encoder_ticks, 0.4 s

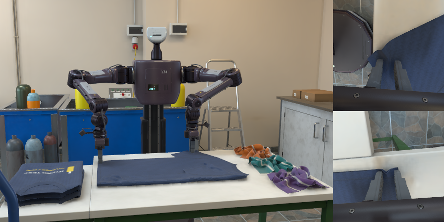R joints 88 60 -112 91 -66 -1 31, 473 -357 815, 0 0 -100, -100 0 0, 19. L joints 91 40 -119 117 -65 -11 73, 368 154 814, 0 0 -100, 100 0 0, 19. Torso joints 726. Base. Camera 2245 -337 1349, -97 18 -16, 18 98 0
3053,2728,773,3078,1293,2034,2397,19,3086,2507,700,3376,1314,1919,2884,19,726,0,0,2048

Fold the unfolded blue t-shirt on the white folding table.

3050,2718,774,3062,1294,2040,2393,11,3083,2502,700,3361,1316,1924,2877,12,725,0,0,2048
